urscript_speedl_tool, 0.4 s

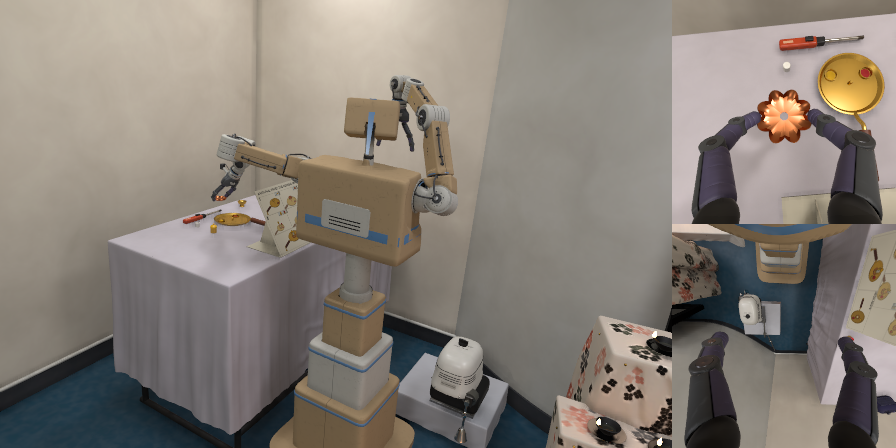R 256 344 1977, 0 100 0, -84 0 54, 126, tips 0 -74 146, 0 74 147. L -484 664 2182, -49 81 33, 57 1 82, 54, tips 0 36 146, 0 -35 146. Base. Camera 1765, 2 33 94, 100 -6 0

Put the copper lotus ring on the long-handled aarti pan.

speedl(in_tool([0.011, -0.003, -0.002, -0.01, 0.00, 0.00]), a=5) # right
rq_move(0) # right
set_thumb([0.000, 0.000, 0.000]) # right
set_index([0.000, 0.000, 0.000]) # right
speedl(in_tool([-0.001, -0.008, -0.003, -0.01, 0.00, 0.00]), a=5) # left
rq_move(174) # left
set_thumb([0.000, 0.000, 0.000]) # left
set_index([0.000, 0.000, 0.000]) # left
set_base([0.054, 0.030, 0.000])
